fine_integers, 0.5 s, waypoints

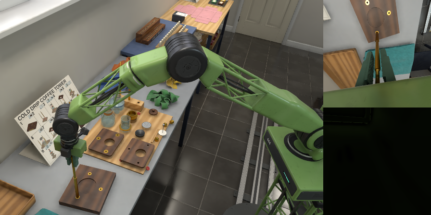R 1051 62 254, 0 1 -100, -94 34 0, 17. Base. Camera 841 824 1189, -12 -77 -63, -99 7 10
105083,6181,25411,-18073,25656,71,1723,0,0,0

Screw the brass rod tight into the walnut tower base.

105094,6245,25408,-26811,16400,17,1723,-10,-7,-3
